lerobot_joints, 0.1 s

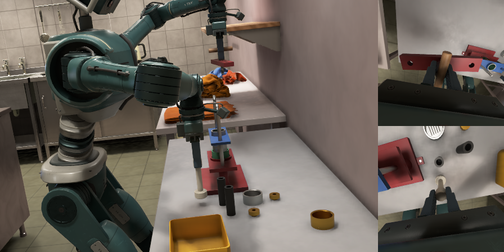R joints 85 53 -101 134 -103 81 -97, 311 -174 127, 0 0 -100, -1 -100 0, 22. L joints 134 55 -117 99 -65 97 -140, 434 295 369, -1 0 -100, -1 -100 0, 22. Torso joints 393. Base. Camera 320 -1334 496, -2 97 -22, 99 -1 -11
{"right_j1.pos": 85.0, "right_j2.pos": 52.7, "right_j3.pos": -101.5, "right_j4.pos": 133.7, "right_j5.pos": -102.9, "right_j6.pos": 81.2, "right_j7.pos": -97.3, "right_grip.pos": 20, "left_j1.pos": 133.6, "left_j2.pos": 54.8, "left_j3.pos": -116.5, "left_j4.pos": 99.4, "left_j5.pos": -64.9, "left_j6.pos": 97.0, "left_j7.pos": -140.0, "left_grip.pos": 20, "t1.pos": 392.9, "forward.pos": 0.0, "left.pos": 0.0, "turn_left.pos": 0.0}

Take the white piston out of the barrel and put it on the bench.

{"right_j1.pos": 84.8, "right_j2.pos": 52.6, "right_j3.pos": -101.6, "right_j4.pos": 133.6, "right_j5.pos": -103.2, "right_j6.pos": 81.0, "right_j7.pos": -97.2, "right_grip.pos": 1, "left_j1.pos": 133.8, "left_j2.pos": 54.8, "left_j3.pos": -116.4, "left_j4.pos": 99.4, "left_j5.pos": -64.8, "left_j6.pos": 97.1, "left_j7.pos": -140.0, "left_grip.pos": 0, "t1.pos": 393.0, "forward.pos": -0.1, "left.pos": -0.2, "turn_left.pos": 0.0}
